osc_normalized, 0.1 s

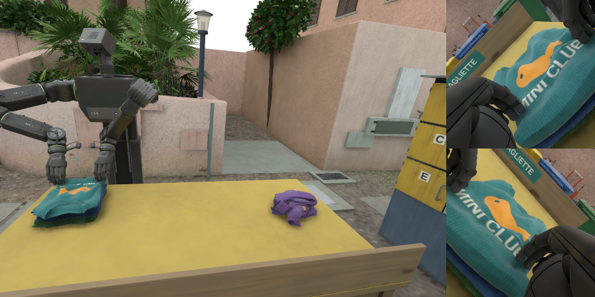R 427 -139 853, 17 6 -98, 94 29 18, 49, tips 12 8 104, 18 70 105, 3 70 105, -11 70 103, -23 72 91. L 407 5 853, 17 0 -99, -98 4 -17, 49, tips 13 -8 104, 18 -70 105, 4 -70 105, -11 -70 102, -24 -72 92. Base. Camera 1370 334 1329, -92 21 -32, 20 98 7

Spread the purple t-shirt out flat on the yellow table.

[-0.003, -0.008, 0.061, -0.018, 0.038, -0.027, -0.23, 0.000, 0.000, 0.000, 0.000, 0.000, 0.000, 0.000, 0.000, 0.000, 0.000, 0.000, 0.000, 0.000, 0.000, 0.000, -0.004, 0.007, 0.063, -0.001, 0.036, 0.001, -0.22, 0.000, 0.000, 0.000, 0.000, 0.000, 0.000, 0.000, 0.000, 0.000, 0.000, 0.000, 0.000, 0.000, 0.000, 0.000, 0.000, 0.000, 0.000]
